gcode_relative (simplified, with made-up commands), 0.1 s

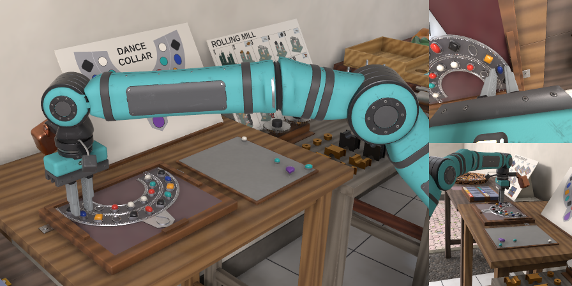R 906 406 868, 0 0 -100, 34 94 0, 18. Camera 255 1126 1450, 40 -81 -43, -89 -45 1

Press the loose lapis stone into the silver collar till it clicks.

G4 P0
